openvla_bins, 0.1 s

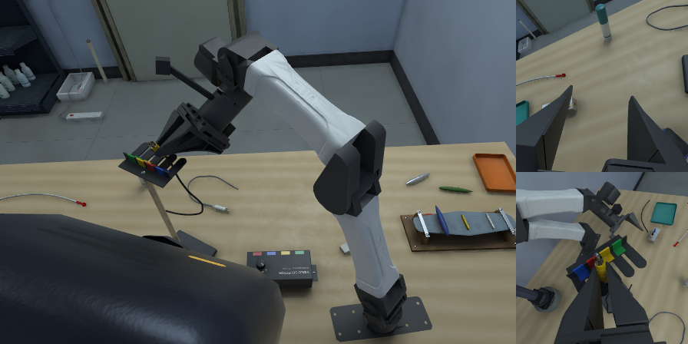R -170 -40 588, -69 72 13, -54 -62 57, 11. L -398 141 760, 16 -30 94, 85 53 2, 75. Camera 759, -6 -65 -76

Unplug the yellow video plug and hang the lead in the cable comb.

127 130 129 128 128 128 3 128 128 128 128 128 128 255
